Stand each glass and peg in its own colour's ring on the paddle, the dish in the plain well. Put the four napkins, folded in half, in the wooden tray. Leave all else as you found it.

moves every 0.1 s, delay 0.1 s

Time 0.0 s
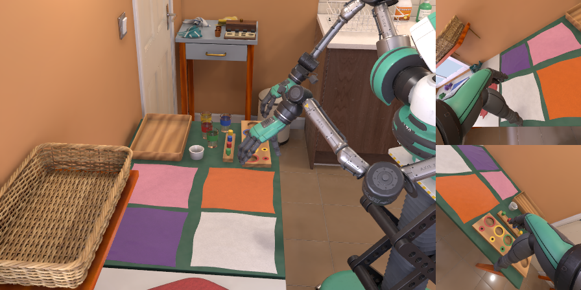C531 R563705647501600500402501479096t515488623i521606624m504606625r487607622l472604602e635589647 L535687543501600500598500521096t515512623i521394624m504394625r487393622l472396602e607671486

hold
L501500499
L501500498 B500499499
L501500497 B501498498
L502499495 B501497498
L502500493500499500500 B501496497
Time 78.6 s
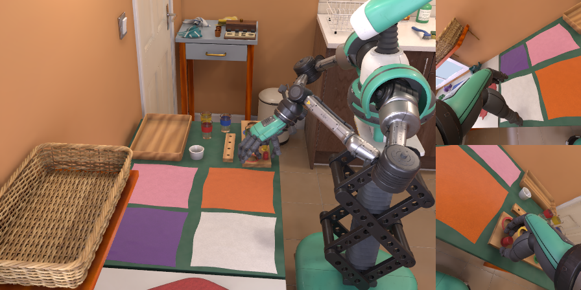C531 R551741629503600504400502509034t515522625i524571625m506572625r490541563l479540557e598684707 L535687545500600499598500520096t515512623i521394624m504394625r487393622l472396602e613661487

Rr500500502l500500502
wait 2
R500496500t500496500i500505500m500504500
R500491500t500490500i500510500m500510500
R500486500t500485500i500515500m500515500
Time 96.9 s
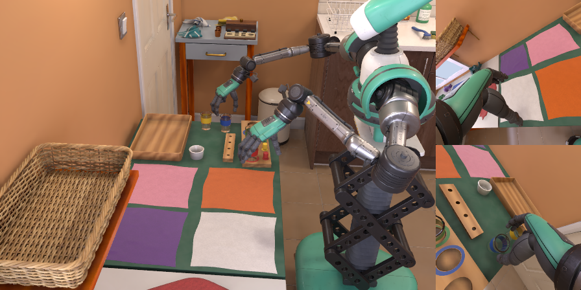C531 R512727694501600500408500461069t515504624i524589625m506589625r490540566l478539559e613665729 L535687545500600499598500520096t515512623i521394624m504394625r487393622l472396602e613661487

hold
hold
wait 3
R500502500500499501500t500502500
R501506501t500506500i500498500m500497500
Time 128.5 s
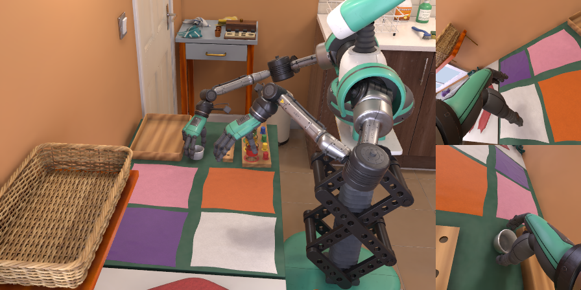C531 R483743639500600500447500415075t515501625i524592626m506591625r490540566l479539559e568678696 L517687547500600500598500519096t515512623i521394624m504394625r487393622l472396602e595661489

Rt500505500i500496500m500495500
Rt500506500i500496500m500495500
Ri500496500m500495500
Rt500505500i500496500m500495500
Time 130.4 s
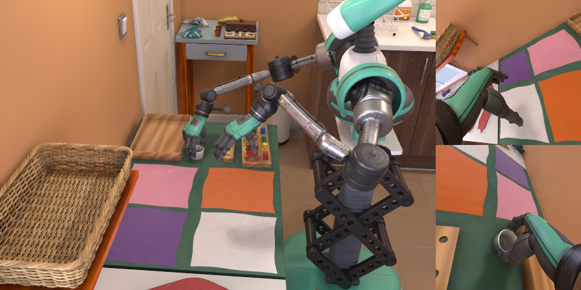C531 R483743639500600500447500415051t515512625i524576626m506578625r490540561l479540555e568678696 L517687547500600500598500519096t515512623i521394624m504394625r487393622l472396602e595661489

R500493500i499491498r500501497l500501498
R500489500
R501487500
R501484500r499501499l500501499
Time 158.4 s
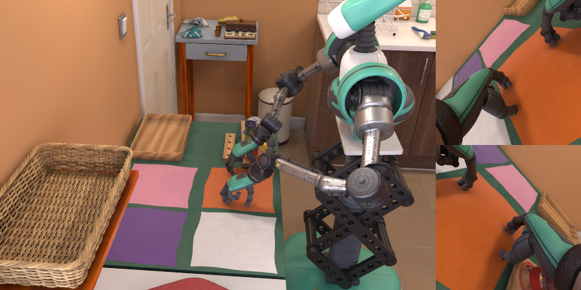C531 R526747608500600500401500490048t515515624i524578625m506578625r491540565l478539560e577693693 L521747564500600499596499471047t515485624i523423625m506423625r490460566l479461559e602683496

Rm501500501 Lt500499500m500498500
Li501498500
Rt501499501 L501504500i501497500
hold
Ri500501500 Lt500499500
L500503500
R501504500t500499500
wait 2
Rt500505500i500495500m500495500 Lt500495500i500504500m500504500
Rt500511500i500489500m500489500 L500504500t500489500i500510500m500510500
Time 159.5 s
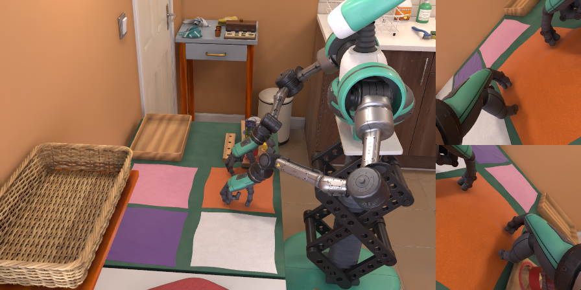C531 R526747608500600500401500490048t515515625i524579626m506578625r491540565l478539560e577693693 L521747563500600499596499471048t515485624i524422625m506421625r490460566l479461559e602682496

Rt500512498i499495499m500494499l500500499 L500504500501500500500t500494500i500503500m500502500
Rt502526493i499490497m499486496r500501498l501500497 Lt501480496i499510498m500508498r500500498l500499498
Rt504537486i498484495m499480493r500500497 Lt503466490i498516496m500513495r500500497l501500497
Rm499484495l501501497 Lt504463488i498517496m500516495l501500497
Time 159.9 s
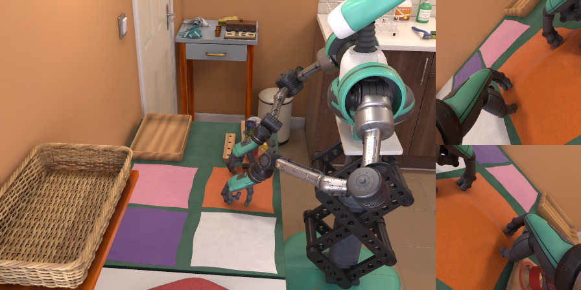C531 R527747608501600500401501489030t515525624i523570624m506571624r491540565l479539559e577693693 L522747564500600500596500471038t514481624i523428625m506427625r490460565l479461559e602682495

R499502500t502517493i499488497m500490497r499500497l501500497 L499502500t503474490i499513497m500513496r500500497l501499498
R500502500t500505500i500493499m500496500r499500497l500500498 Lt501491497i500509498m500507499r500500497l501499498
R501503500t499498502i500497500m500499501r500500497l500500498 L501502499t500503503i500506499m500502501l500500498
Rt499494504i500499501m500501502r500501497l500500498 L501503500t499508505i500503500m500499502r500500497l500500498
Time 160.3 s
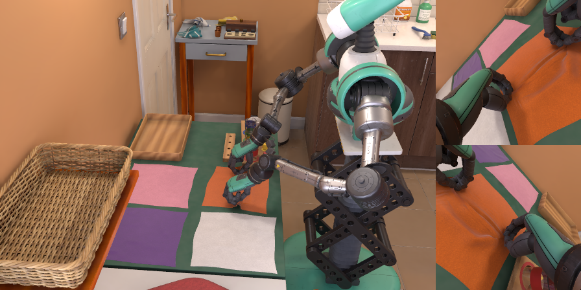C531 R526748608501600500401501489000t518548617i523560622m506557621r490540561l479539555e577693693 L521748564500600500596500471000t517448615i522441623m506443620r490460561l479460555e602682495

Rt498493504i500499501l500501498 L500504500t499510506i500501501m500498503l500500498
Rt499492504i500500502m500502502r500501498l500501498 Lt498511505m500498502r500499497l500499498
Rt499494503r500501498 Lt499511505i500500501m500498502
Rt499495502r500502499l500501500 Lt499507503r500499499l500499499
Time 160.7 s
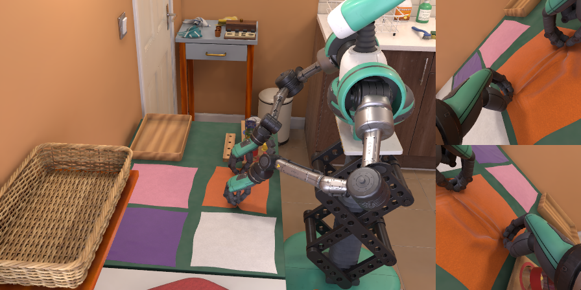C531 R526748608500600500401500490002t516542621i523559623m506559623r490541558l479540553e577693693 L521747564500600501596500471000t516456620i523442624m506442623r490459559l479460553e602683496

Ri501502501r500501501l500500501 L501504498499500499500t500505502i501498501m500498501r500499501l500500501
Rt500496501m501500501r500500503l500500503 Li501498501r500500502l500500502
Rm501501501r500499504l501499503 Lt500504501r500500503l501501503
Rl501499503 L501505499r500501503l501501503
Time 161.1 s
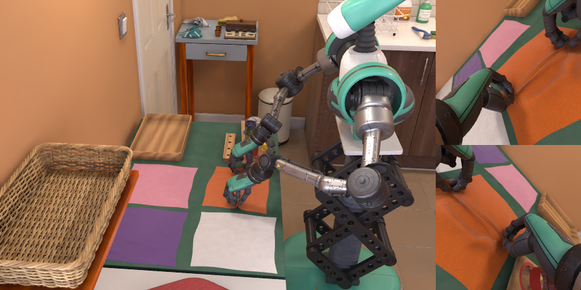C531 R526747608500600500401500490005t516539623i523558624m506559624r490542559l478541553e577693693 L521747564500600500596500471004t516461622i523442624m506441624r490458559l478459553e602683496

Rt499496501r500499503 Lt499504501i500498501r500500503
Rl500500502 Lm500498501r500500502l500500502
Rt500499500i500501500m500499500 Lt500501501i500499501m500500501r500500502
Rt501510497i500496499m499495498 L501504499t501490497i499504499m500505498r499500500
R502504499t502521491i499490496m499489495r499501498l500500498 Lt502479491i498510497m499510496r500500498l500500498
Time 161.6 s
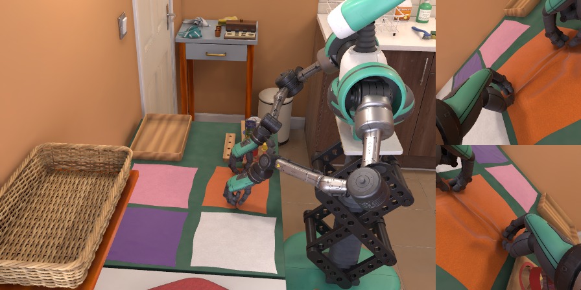C531 R526747609500600500401500490005t516538623i523558624m506559624r490540563l479540557e577693693 L521747564500600500596500471005t516462623i523443624m506441624r490459563l479460557e602683496

R502503499t503527487i498486495m499487494r500500497 L501503499t503472486i498514494m499513493r500500497
Rr500500497 Li498514494m499511495l501499498
Rm500490495r500501497l501501498 Lr500500497l501499498
Rt502522488i498486495r500501497l501501498 Li497514495l501499498
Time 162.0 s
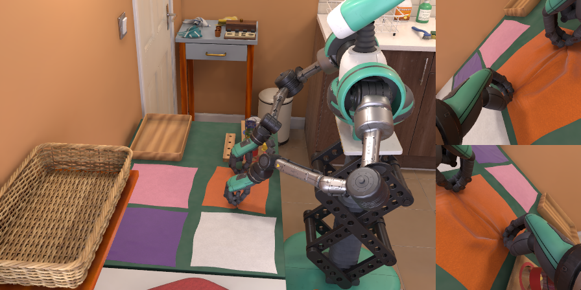C531 R526748608500600500401500490000t517546621i523557624m505553622r490541560l478540555e577693693 L521747564500600500596500471000t516453620i523444624m505446622r490459560l479460555e602683496

R502503500m500490495l500501498 Lt504479489i497515494m500510495r500499497l500500498
Rt502523488i497485494m499489495r500501498l500500498 Ll500500498
R502503499l500501498 Lt504478489i498516494m501511495r500499498l500499498
Ri497485494r499501498 Lt504478488l500499499
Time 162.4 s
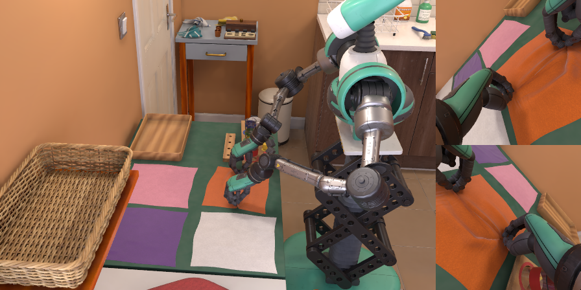C531 R526747609500600500401500490000t517546621i524557624m507553623r490542558l479541553e577693693 L521747564500600500596500471000t515453620i523444624m504446622r490458557l479459552e602683496

Ri497484494l500501499 Lr499499499
Rt502524487m498488494 Lt503477487i496516493m499513494
Rr500501500 Li495516493
Lt503476487
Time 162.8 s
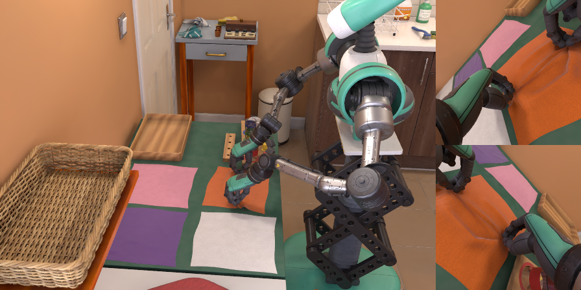C531 R526747608500600500401500490000t517546621i523557625m506552623r490542556l478542551e577693693 L521747563500600500596500471000t517453621i525445625m507446623r490458556l478458551e602683496

Li495517493
hold
Ri498483493
Lt502475486i497519492m496513493
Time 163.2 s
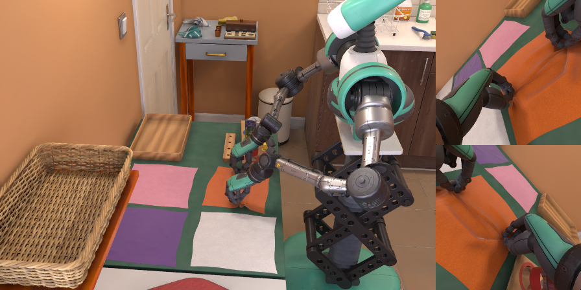C531 R526747608500600499401500490000t516546621i522557625m503550622r490543556l478542551e577693693 L521747564500600500596500471000t517454621i523443626m509447624r489457556l478458551e602683496

R502502501 L501503497t502474486
R502499500 L501501498m499513493
R501495500 L502497500i493517492m503508496
R500490500 L501491501
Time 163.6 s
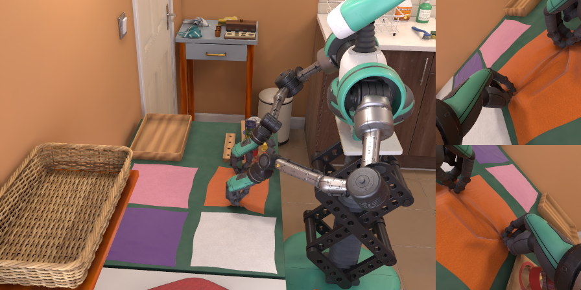C531 R526747608501600500401501489000t517547621i524557625m503550622r490543556l478542551e577693693 L521747563500600500596500471000t517446619i528445625m504457619r489457556l478458551e602682495

R500486501 L500485500t503483490i493518492
R500483501 L500482500i495521491
R500480500 L499481499
R500479500 L499479500i495522491
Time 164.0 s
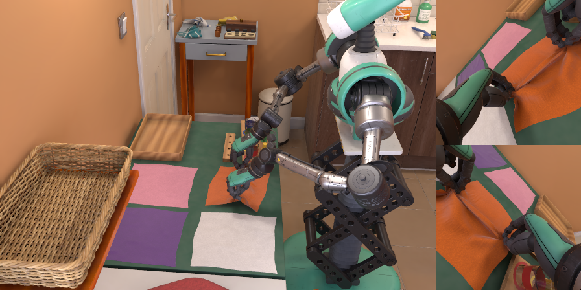C531 R526741608501600500401501489000t517547621i524556625m503550622r490543556l478542551e577692694 L522741564500600500596500471000t517444618i524442627m505459618r489457556l478458551e602680494

R500479500 L500479500
R500479500 L500478500
R499478500e493491500 L500478500t501483490m499502499
R500478500e492490500 L500479500
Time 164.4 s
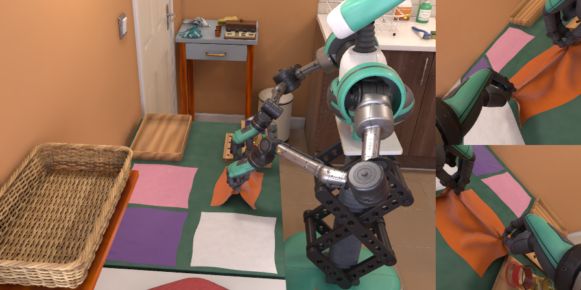C531 R526732608501600500401501490000t517547621i524556625m503550622r490543556l478542551e575690694 L521732563500600500596500471000t518444618i528445626m506458619r489457556l478458551e601676492

R500478500 L499479500m499503499
R500479500 L499479500t502486491
R499478500 L500478501i495511495
R500478500 L500478501
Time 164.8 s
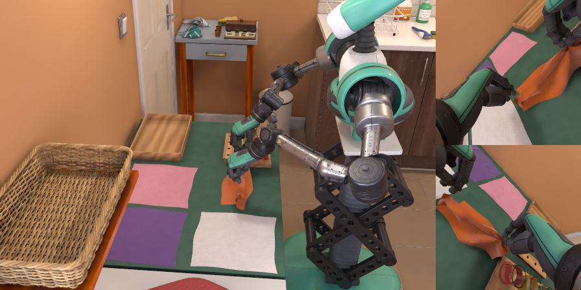C531 R526723608501600500401501490000t517547621i524556625m503550622r490543556l478542551e572686694 L521723563501600500596499471000t518441617i525452623m506458619r489457556l478458551e599672491

R500482500 L500483500
L500491500i494512494m499503498
L500498500
R500500500
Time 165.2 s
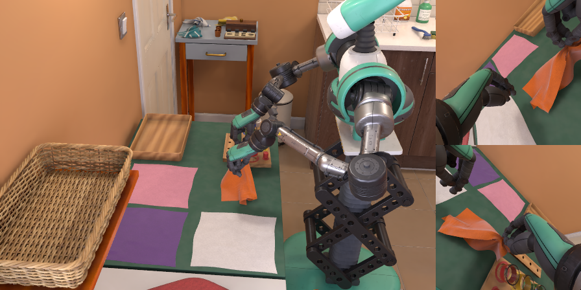C531 R526717608501600500401501489000t517547621i524556625m503550622r490543556l478542551e571684693 L521717564501600500596499471000t518440617i526452624m506459619r489457556l478458551e599670490

L500500500t500491495i494508496m499501500r500499498l500499499
Lt499499500i496505498m499497502l500499498
Lt499507504i498501499m500493503r500499498
Lt500515507i501498500m500489505r500499498l500499498
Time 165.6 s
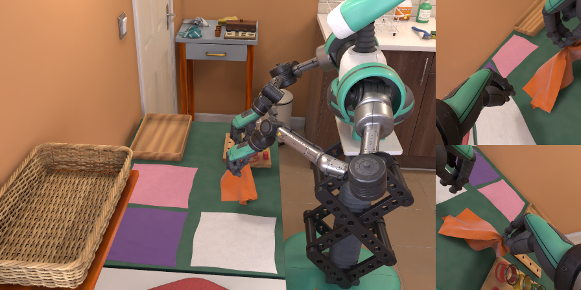C531 R526717608501600500401501489000t517547621i524556625m503550622r490543556l478542551e571684693 L521717564501600500596499471000t515441617i524452624m505458619r490457555l478457550e598670490

Li500498499r500500501l500501501
Lt499514506i500498500r500501503l501502503
Lm500491504r500502505l501502504
Li501499501r500501504l501501504
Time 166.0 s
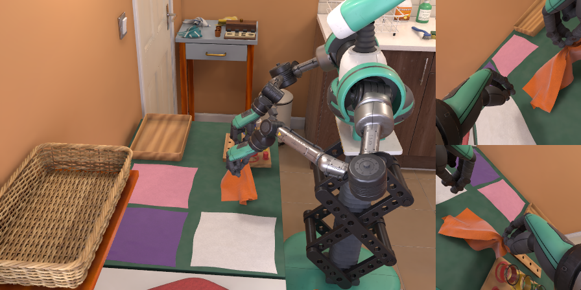C531 R526717608501600500401501489000t517547621i524556625m503550622r490543556l478542551e571684693 L521717564501600500596499471000t516442618i525450623m505456620r490457556l478459551e598670490

Lt498514505r500501503
hold
Li501499501
L500500501t497515505i502498501m499491504r500500501l501501501
R499501500 L499502502t496520505i502494501m499488504r500500502l500500502
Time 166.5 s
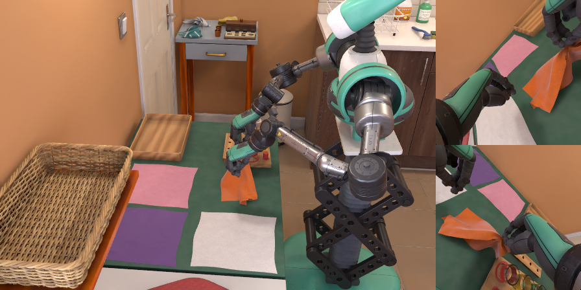C531 R526717608501600500401501489000t517547621i524556625m503550622r490543556l478542551e571684693 L521718564501600500596499471000t516443618i526450624m505455620r490459560l478459554e598670490

R498503501 L498505502500501500500t496525505i503489501m500483504r500499503l500500502
R498504501 L496508503t496525504i501486501m499484503r500499503l500500502
R497505502 L495510505500502500500t498515502i500491501m501491502r500500502
R496507502 L494513507500502500500t500506501i498496501r500500502l500500502
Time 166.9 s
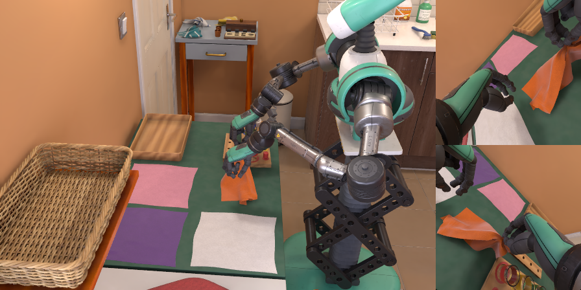C531 R525718609501600500401501489000t517547621i524556625m503550622r490543556l478542551e571685693 L520719564501600500595499470010t513465623i529440625m504439624r490458563l478460556e598672492

R495508502 L493515507500503500500t501501501r500501501
R496508502 L493516507500503500500i498501499m501501500r500501501
R496507502 L493515507t501499500i498501499r500501501l501501501
R496508502 L494515507500502500500t501499500
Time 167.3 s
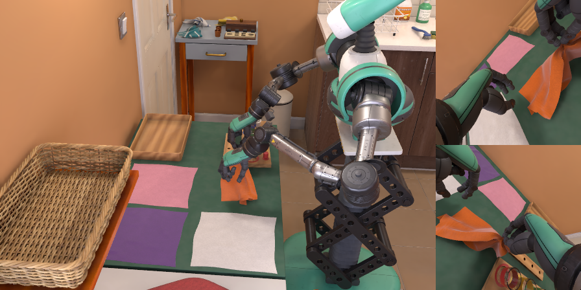C531 R523721609501600500401501489000t517547621i524556625m503550622r490543556l478542551e571685694 L517726567501600500594499467019t513470624i526436626m505436625r490459565l478460558e596679495

R495508502 L495516507500503500500r500501501
R495508502 L495517505500503501500l500500501
R495508502 L496517505500502501500i499500500
R496508502 L497518504500502500500t501499500i499501500m501501501
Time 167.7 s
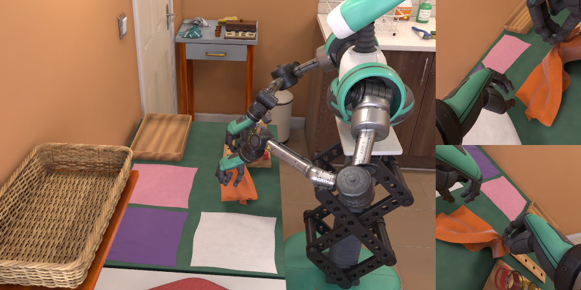C531 R521725610501600500401501489000t517547621i524556625m503550622r490543556l478542551e572686694 L515732570501600499593499463017t514469624i525437625m506437625r490460566l479461559e595684498

R496508502 L497518502500503500500
R495507502 L499518501500503500500
R495507502 L500517500500502500500
R497506502 L500514500500502500500
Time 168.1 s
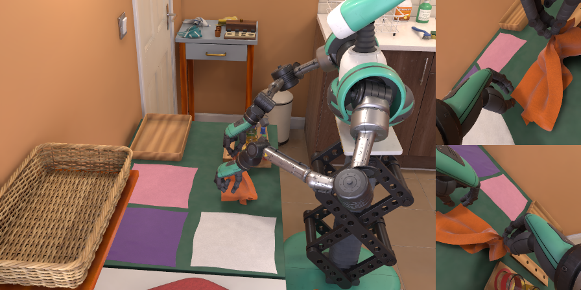C531 R519728611501600500401501489000t517547621i524556625m503550622r490543556l478542551e573687694 L514740571501600499591499460015t515469624i524438625m507438626r490460566l478461560e595687500

R498505501 L500511500
R498503501 L500508500500501500500
R498502500 L500505500
L500502500
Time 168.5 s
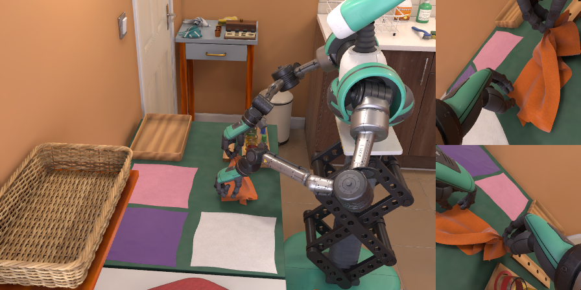C531 R518730611501600500401501489000t517547621i524556625m503550622r490543556l478542551e573687694 L514745571501600499591498458015t515468624i524438625m507438626r490460566l478461560e595688501

R500500500
hold
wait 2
L501500501
L502501502500501499500
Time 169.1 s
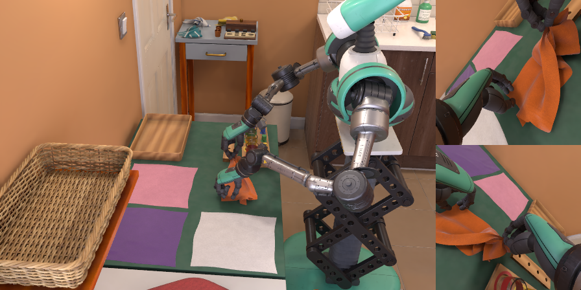C531 R518731611501600500401501489000t517547621i524556625m503550622r490543556l478542551e573688694 L514746571501600499591499458015t515468624i524438625m507438626r490460566l478461560e595688501

L502502503
L501501502500500499500
hold
L501500500
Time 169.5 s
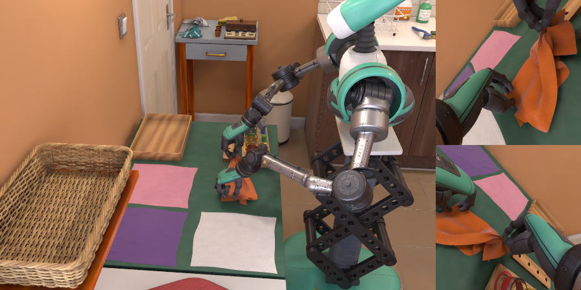C531 R518731611501600500401501489000t517547621i524556625m503550622r490543556l478542551e573688694 L514746572503600499590497457015t515468624i524438625m507438626r490460566l478461560e595689502

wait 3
L500500500
L500501500
hold
L500501500
L500501500
L500502500m499499500
hold
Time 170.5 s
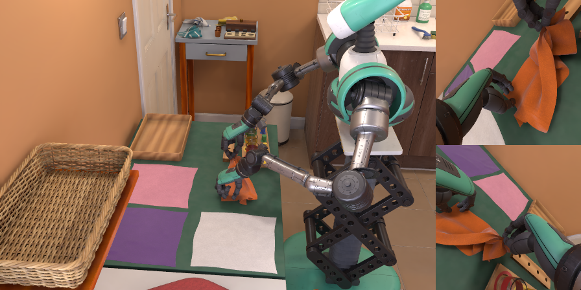C531 R518731611501600500401501489000t517547621i524556625m503550622r490543556l478542551e573687694 L514747572502600499590498457015t515469624i524438625m507438625r490460566l478461560e595689502

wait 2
L499501499
L497501499i500499501
L493501499
R500500500 L490501499m501498501
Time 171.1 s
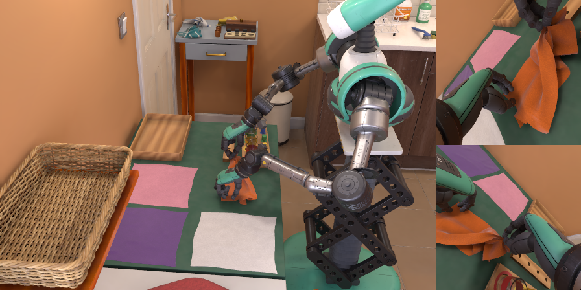C531 R518731611501600500401501489000t517547621i524556625m503550622r490543556l478542551e573688694 L514747572503600499590497457014t515469624i524439625m506438625r490460566l478461560e595689502

L488501498i500497501
L487501498
L485501498i500496501
L484501498i500496501m500498501
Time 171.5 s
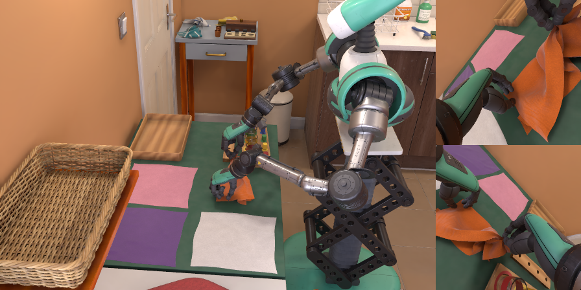C531 R518731611501600500401501489000t517547621i524556625m503550622r490543556l478542551e573688694 L509747572503600499590497457014t515469624i523440625m507438625r490460566l478461560e592690504

L483501498i500495501
L483501498m500497501
L483501498i501495501
L484501498
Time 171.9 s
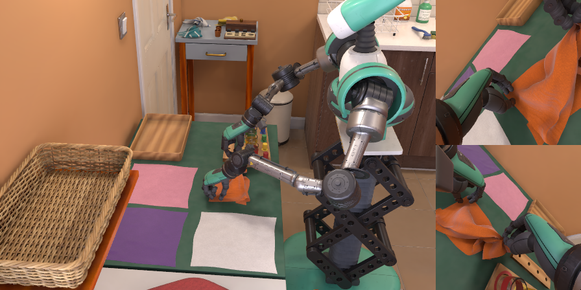C531 R518731611501600500401501489000t517547621i524556625m503550622r490543556l478542551e573688694 L502747571503600499590497457015t515468624i523439625m507438625r490460566l478461560e589691507

L483501497i501495501
L483501498
L484501498
L484502498m499498501
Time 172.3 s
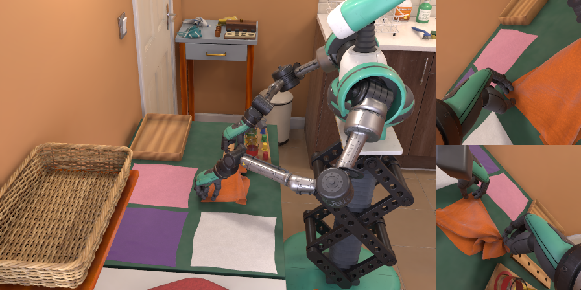C531 R518731611501600500401501489000t517547621i524556625m503550622r490543556l478542551e573688694 L496747570503600500590497457016t515468624i524437625m507437625r490460566l478461560e585692510

L484502498
L485501498i500497501
L487501498m500498501
L489501499
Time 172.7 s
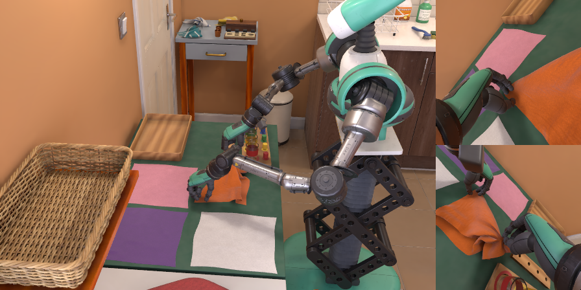C531 R518731612501600500401501489000t517547621i524556625m503550622r490543556l478542551e573688694 L490747570503600499590497457016t515468624i524437626m506437625r490460566l478461560e581693513

L492502499
L494501499
L496501499
hold
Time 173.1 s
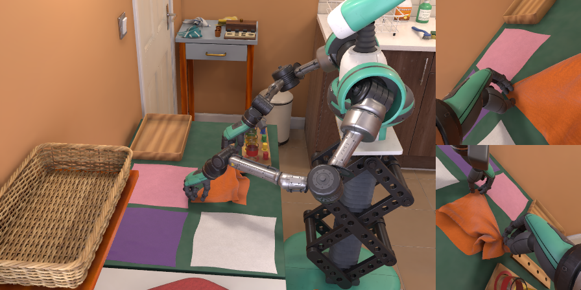C531 R518731611501600500401501489000t517547621i524556625m503550622r490543556l478542551e573688694 L487747569503600499590497457016t515468624i524437626m506437625r490460566l478461560e579693515

Li501497500m501499500
hold
hold
Li500498501
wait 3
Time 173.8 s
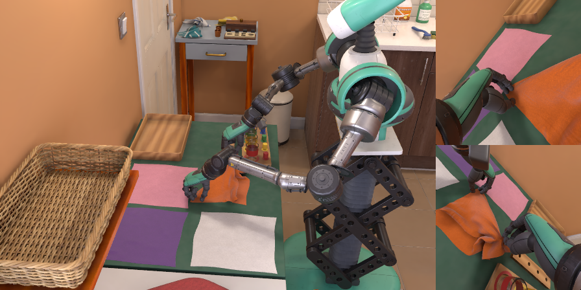C531 R518731611501600500401501489000t517547621i524556625m503550622r490543556l478542551e573688694 L487747569502600499590498457016t515468624i524438625m507437625r490460566l478461560e579693515

hold
Lm499499501
L500500500
L500497500
L500493499
L499487499i499500500m500501500
L501482500499499499500i500502499
L508481500
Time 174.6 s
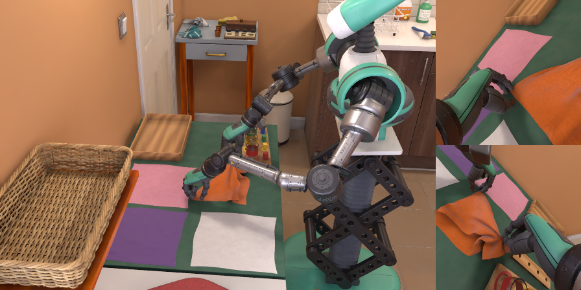C531 R518731611501600500401501489000t517547621i524556625m503550622r490543556l478542551e573688694 L486744569503600499590497457017t515468624i524435626m506436626r490460566l478461560e579692514

L516482499500498499500
L524488498m500500499
L529494498500499499500
L532498497499499499500
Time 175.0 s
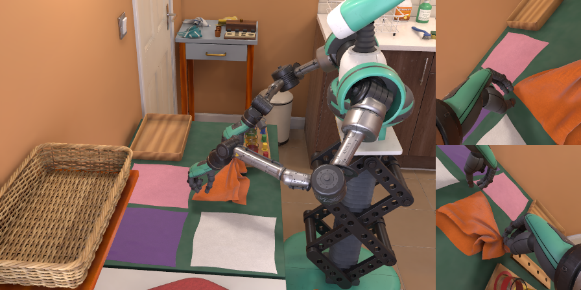C531 R518731612501600500401501489000t517547621i524556625m503550622r490543556l478542551e573688694 L492737569503600499591496459016t515468624i524437625m506438626r490460566l478461560e582690510

L533499497499498499500
L533499498
L532499498500499499500
L532499498500499499500
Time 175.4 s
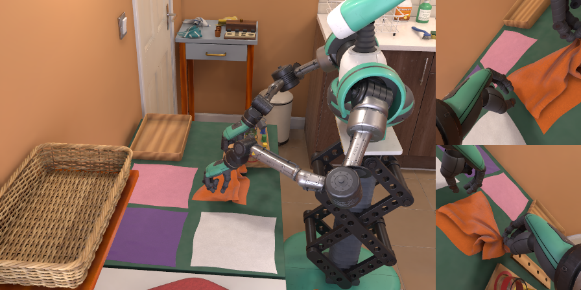C531 R518731611501600500401501489000t517547621i524556625m503550622r490543556l478542551e573688694 L506737568504600498592495461016t515468624i524438625m506438625r490460566l478461560e590687503

L532499497500498499500
L532499497499498498500
L531500498
L528507498500499499500
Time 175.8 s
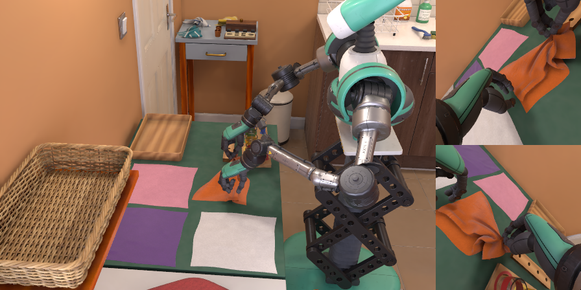C531 R518731611501600500401501489000t517547621i524556625m503550622r490543556l478542551e573688694 L519736566505600498593494464016t515468624i524438625m506438625r490460566l478461560e597681496

L522514498500498499500
L513519499
L505520500
L500516500
